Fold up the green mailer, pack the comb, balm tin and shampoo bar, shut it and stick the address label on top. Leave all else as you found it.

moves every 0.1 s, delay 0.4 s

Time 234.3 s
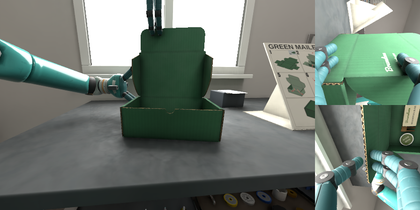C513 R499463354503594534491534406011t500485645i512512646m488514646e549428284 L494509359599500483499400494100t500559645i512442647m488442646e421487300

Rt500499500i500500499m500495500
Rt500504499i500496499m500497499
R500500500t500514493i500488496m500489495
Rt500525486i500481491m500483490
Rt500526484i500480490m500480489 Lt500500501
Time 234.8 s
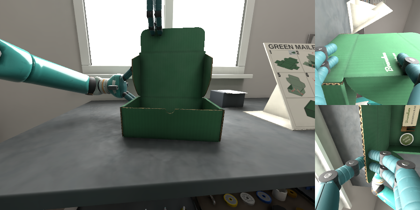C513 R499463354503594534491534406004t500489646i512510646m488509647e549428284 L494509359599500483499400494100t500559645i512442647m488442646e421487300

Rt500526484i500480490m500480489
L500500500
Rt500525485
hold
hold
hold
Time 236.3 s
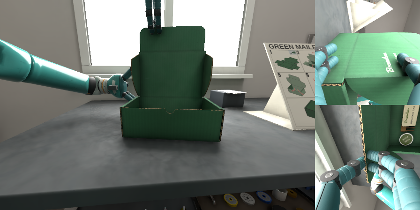C513 R498463349504592540491540409000t500492644i512507645m488507646e558424282 L494510358598501482499400491100t500559645i512442647m488442646e419487299

R496512475515500498500 L500500497508501499500e498495500
R496513479515500498500 L499501498505501499500
R497514482515500498500 L499501498504501500500
R497516485515500498500
R497517488515500498500 L499500500502500500500
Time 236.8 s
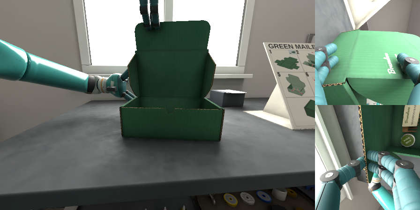C513 R497466334506578562492562422000t500492644i512506645m488507646e566416277 L494510355598503478497404473100t500559645i512442647m488442647e418486299

R498519491515500498500e485507506
R499520493515501497500e484514511 L500501500501501500500m500501499
R499522495515501497500 L500501500501501500500
R499522497515500498500 L500501500501500500500
R498520497516500498500 L500500499502500500500
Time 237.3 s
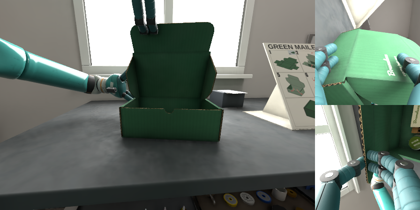C513 R496472325508556583494583444000t500492644i512506645m488507645e562414276 L493510355597504477496406467100t500559645i512442647m488441647e417485299

R499520496516501497500e466509503
R499519497516501497500e464512502 L499501499501501500500
R499518499515500498500t500522487i500479489e468518504 L499501499501501500500
R499517501514500498500e474520506 Lm500501501
R499512502512500498500e478518504
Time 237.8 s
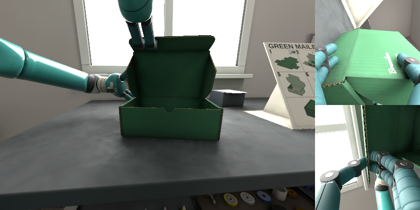C513 R496480322509529595497596471000t500493643i512507646m488507646e549420279 L494510354597505477496407464100t500559645i512442647m488442646e417485299

R499508502e487512502
hold
hold
R499505500t500517492i500483492m500485493 L500501499501500500500
R499509500498501500500t500506498i500494498m500495498 L500501499502500500500
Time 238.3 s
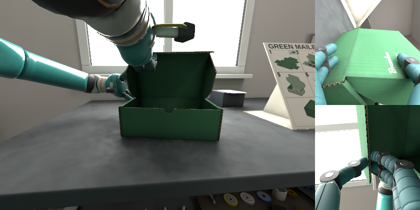C513 R496487321509504599499600496000t500494643i512507646m488507646e536428281 L493510354597505476496407463100t500559645i512442647m488442647e417485299

R500509500496501500500t500499500i500501500m500501500 L500501499502500500500
R500508501496500500500t500498500i500502500m500502500
R500508502496500500500t500497500i500503499m500503499 L500500499502501500500
R500508502496500500500t500497499i500504499m500504499
R500507502497501500500t500487500i500513500m500512500 L500501499501500500500m500499500
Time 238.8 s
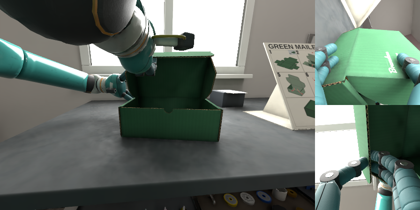C513 R496489321510505599499600495000t500493644i512508647m488508647e536429281 L493510354597506476496408460100t500559645i512442647m488442647e416485299

R500507502497501499500t500479501i500517501m500517501 L500501499501500500500t500500501
R500507502496500499500t500477501
R500506502496500500500t500481500i500509500
R501506502497501500500t500488500
R501506501496501500500t500495500 L500501498501501500500m500499499
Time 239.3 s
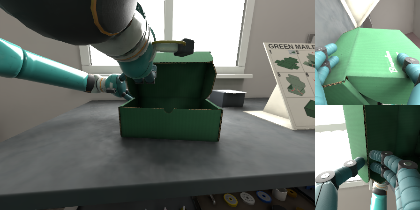C513 R496492321510511599498599489016t500483644i512516646m488516646e537431282 L493510353597506476496409458100t500559645i512442647m488443647e416485299

R500506499493500501500t500501501i500501500 L500501498503501500500
R499506498490500501500t500505501 L500501497505501500500
R500506497488500501500t500508501e512494500 L500502497505501500500
R500505498488500502500t500509501e513494500 L500502497505501500500
R500505498488500502500t500509500e515495501 L500502497506501500500m500501501
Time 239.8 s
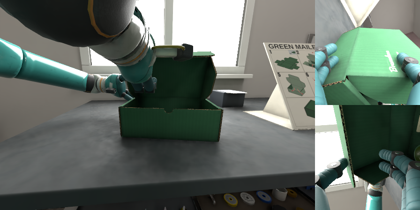C513 R496496321510518598498598482053t500458645i512527647m488528647e540431283 L493511353597506475495410457100t500559646i512442647m488442647e416485299

R500506498488500501500t500508500 L500502497506501500500
R499509496490500501500t500507500 L500503496507501500500t500500499
R499512495492500501500 L500503496508501500500
R499514495493500500500t500505500 L500503496509501500500
R499514495493500500500 L500503496509501500500
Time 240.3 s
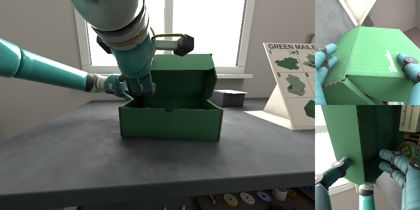C513 R496499318509538592496593462044t500466646i512528647m488528647e546429284 L493511352596508475494414450100t500559646i512442647m488441646e415485298

R499514496494500500500t500504499 L499503497508501500500
R500513498495500500500 L499503497507501500500
R500512499495500500500 L500503497506501500500m500500499
R500512499495500501500 L500503497507501500500
R500512499495500501500t500499501 L499503497507501500500t500501500
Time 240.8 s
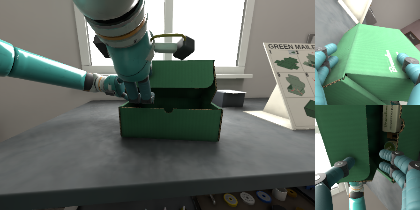C513 R495504315508549587495587451040t500471646i512528647m488528647e547432285 L493512350596512475493422437100t500559645i512442647m488442647e412484297

R500511499495500500500e500503501 L499503497507500500500
R500510499496500500500t500497501 L500502497506500500500
R500508498496501500500t500496501 L500502497506501500500
R500508497495501500500t500495501 L500503498506501500500t500501501m500501501
R500508497496500501500t500495501 L500503498506501500500t500502501
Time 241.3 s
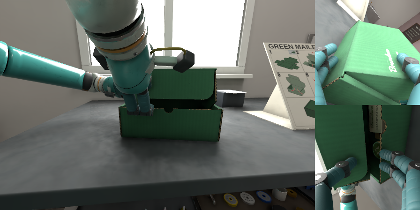C513 R495511313508556582494583444037t500474645i512528647m488528647e548434287 L493514348596515475492431428100t500559645i512442647m488442646e409484296

R500508498496500501500t500495501 L499502497506500500500
R500507498496500500500t500495501 L500502497506500500500t500502500
Rt500495501 L500502498
Rt500495501
Rt500494501 Lt500502499
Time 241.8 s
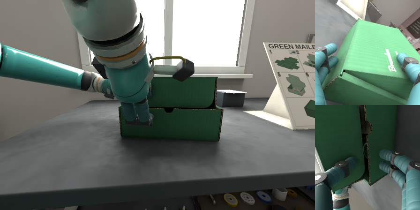C513 R495515310507562578494578438038t500472645i512528647m488528647e548436288 L493515347595518476491440421100t500559646i512442647m488442647e407484295

hold
R500499501499501500500
R500495498494501501500t500494501
R500490495489500501500 L500502499501500500500
R500487494487500502500 L500503498504500500500
R499487494487500502500t500495501 L500504497507501500500
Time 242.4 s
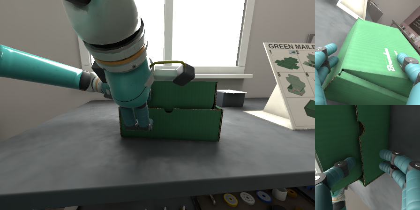C513 R495517309508565576494576436040t500471645i512528647m488528647e549437288 L493515346595519477491443418100t500559646i512442647m488442647e406484295

R499492496492500501500 L500504496509501500500
R499497499 L499504496510500500500
Rt500499501 L499506496510500499500
L499506496510501499500e494510494
R500499501t500498500 L499506496510501500500t500501500e494511494
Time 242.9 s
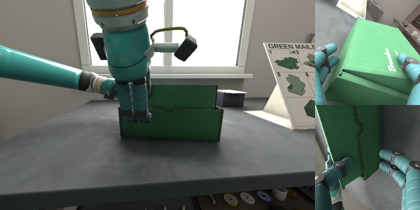C513 R494512305506579562492562422044t500467646i512528647m488528647e557433287 L493516345595520478491450414101t500560645i512442647m488442647e405484294

Rt500502499 L500505497509500500500e494508494
Rt500504499 L500504498508500500500e495507495
L500503499507500499500e497507496
L499504498506500499500
L500503498506500499500
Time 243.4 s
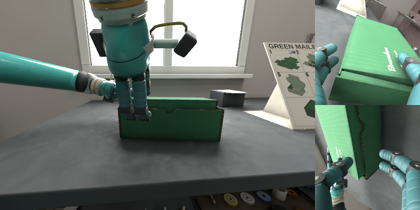C513 R494511306506579562492562422044t500467646i512528647m488528647e557433287 L492518344595523481490466407101t500560645i512442647m488442647e401488291

R500501500 L500503499504500500500e498506497
L498499500
L491488502498499503500e495495498
L483476505496498507500e490483498
L479470503493497511500t500499500
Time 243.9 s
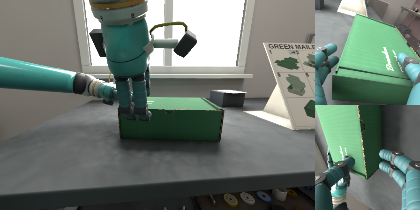C513 R494512306506579562492562422040t500470646i512528647m488528647e557433287 L492520343596524483489476404100t500559646i512442647m488442647e400491289

L477470499490497514500
L477469499489496515500
L479472498490495515500
L487483499494497510500
L495494500
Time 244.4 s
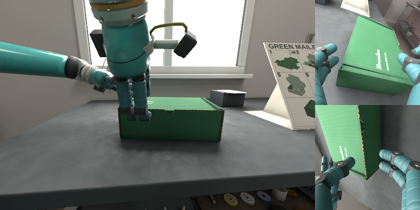C513 R494512306506579562492562422040t500470646i512528647m488528647e557433287 L483508344592537484498465406100t500559646i512442647m488442647e394480288

L500500500499500500500
hold
R503497499500499500500t500505500i500496500m500495500
R518484495502494500500t500506500i500495500e525484493
R535471493503487500500i500495500m500495500e552476485
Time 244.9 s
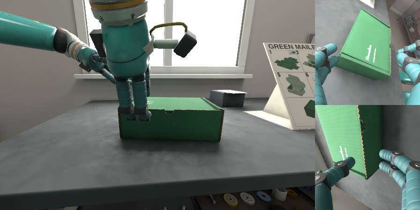C513 R494512306506579562492562422040t500470646i512528647m488528647e557433287 L477501343586548484508456410100t500559645i512442647m488442647e392471287

R547473504503483501500t500504499i500497499m500496499e576484480 L501500500
R552483517502481501500t500511497i500492498m500491498e589499474
R552493528501480501500t500501500i500499500m500499500e589510466
R550500533501480501500e580519461
R549501535503481501500e567520458
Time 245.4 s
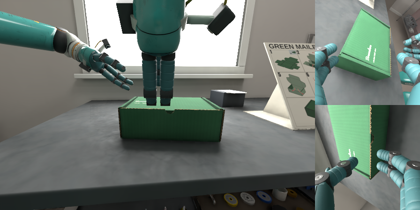C513 R507502305495576564505565424030t500476646i512523647m488523647e578427282 L477501344586548484508456410100t500559645i512442647m488442647e392471287

R549502535504481502500e553518457
R547502534504482502500
R545502532505482502500m500501500e526509469
R539501528506485502500e516505478
R532500524506488501500
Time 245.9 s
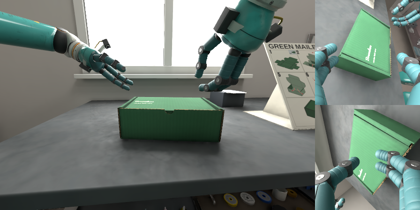C513 R533501322469574560530568433027t500478645i512521646m488521647e617435261 L477501344586548484508456410100t500559645i512442647m488442647e392471287

R528502521505489501500
R523501517504491501500e509516495
R513500509
hold
hold
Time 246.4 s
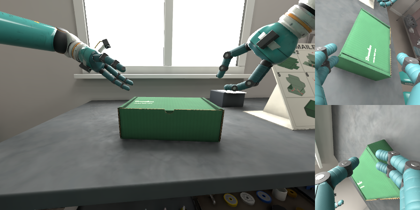C513 R552501337451567556543574449028t500477646i512522646m488522647e627439250 L477501344586548484508456410100t500559645i512442647m488442647e392471287

hold
hold
hold
R499500500
R495498501501499502500
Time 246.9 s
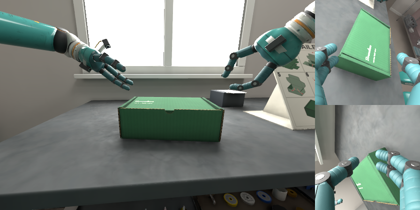C513 R555501340449566555544575452028t500477646i512522646m488522647e628442249 L477501344586548484508456410100t500559645i512442647m488442647e392471287

R490496503502499505500
R486493505502499507500e497499505
R482489507503499509500e495497507
R480485509504500512500e495499508
R479484511504502514500e495500509
R480481515506503515500e493499511
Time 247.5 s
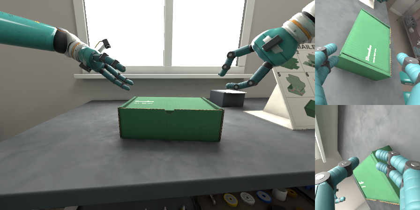C513 R551499341444561556540579454028t500477646i512522646m488522647e628442250 L477501344586548484508456410100t500559645i512442647m488442647e392471287

R482479519507505515500
R487478524507509515500
R492480526507512515500e490498513
R500482528507515513500e489500514
R508487531506519511500e489500514
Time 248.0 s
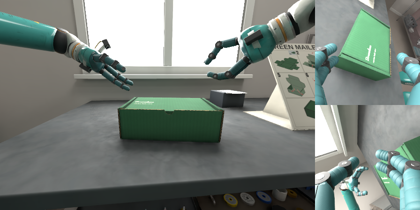C513 R540489348433540563516590460028t500477646i512522646m488522647e624442256 L477501344586548484508456410100t500559645i512442647m488442647e392471287

R516492531504522509500e489501514
R522501528502524505500e488500514
R527508524500525502500e487500514
R531512520498526499500e486497513
R534518514495527497500e487498512
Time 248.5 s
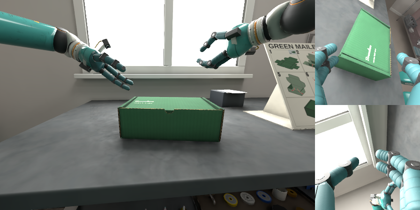C513 R541480365450518585484594470028t500477646i512522646m488522647e618441264 L477501344586548484508456410100t500559645i512442647m488442647e392471287

R534521507493526495500e486500513
R533523500492524493500e487499511
R531523495490522492500e487498510
R528522491489519491500e489500509
R523519488490517492500
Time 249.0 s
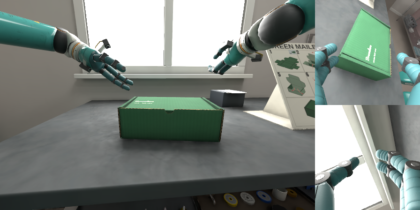C513 R560488375495524597474593476028t500477646i512522646m488522647e611442271 L477501344586548484508456410100t500559645i512442647m488442647e392471287

R519517487490514493500
R515513488491511494500
R511509491493508495500
R507507494495506497500
R503503497
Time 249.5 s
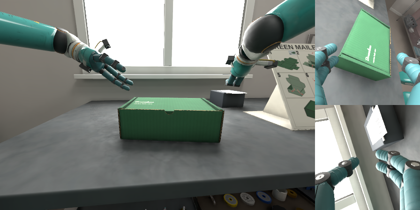C513 R575500370532539587479592466028t500477646i512522646m488522647e606441275 L477501344586548484508456410100t500559645i512442647m488442647e392471287

hold
hold
R494512506507495496500
R489525513515490493500
R489531518517489493500
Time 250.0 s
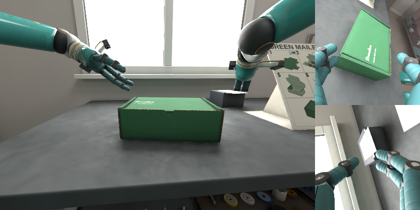C513 R579503367541543580480590462028t500477646i512522646m488522647e604441276 L477501344586548484508456410100t500559645i512442647m488442647e392471287

R493527520517489493500
R503521522515489494500
R515514524511490496500
R525508522507493498500
R528504517503495499500
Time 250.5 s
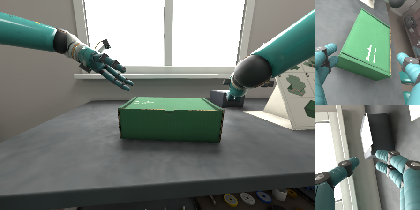C513 R574514374531519593493598482028t500477646i512522646m488522647e600455282 L477501344586548484508456410100t500559645i512442647m488442647e392471287

R523501511501496499500
R516499506t500504500i500496500m500496500
R508500502t500505500i500495500m500495500
Rt500505500m500495500
Rt500505500i500495500m500495500
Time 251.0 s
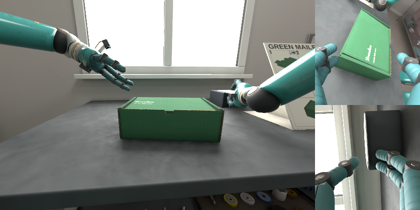C513 R585518385520507598499600493028t500477646i512522646m488522647e604463281 L477501344586548484508456410100t500559645i512442647m488442647e392471287

Rt500505500i500495500m500495500
Rt500505500i500495500m500495500
Rt500505500i500495500m500495500
Rt500505500i500495500m500495500
Rt500505500i500495500m500495500
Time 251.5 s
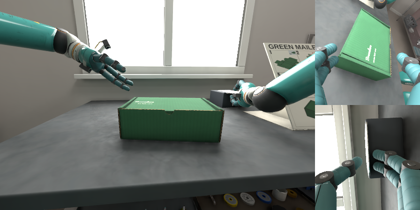C513 R587518385520507598499600493014t500484646i512515647m488516647e605464281 L477501344586548484508456410100t500559645i512442647m488442647e392471287

Rt500505500i500495500m500495500
Rt500505500i500495500m500495500
Rt500501499i500499499m500498499
Rt500504497i500497498m500497498
hold
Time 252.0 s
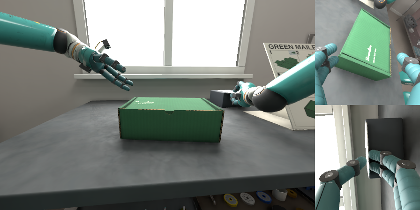C513 R587518385520507598499600493000t500491646i512508647m488509647e605464281 L477501344586548484508456410100t500559645i512442647m488442647e392471287

Rt500505498i500496499m500497499
hold
hold
hold
hold
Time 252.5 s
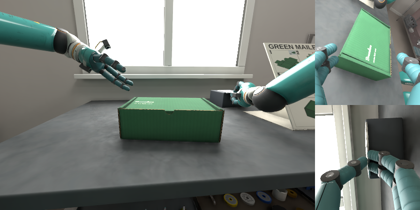C513 R587518386520507598499600493000t500492645i512507646m488507646e605464281 L477501344586548484508456410100t500559645i512442647m488442647e392471287

hold
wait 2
R500497499
R500493498
R499490498501500500500
R497487498502500500500
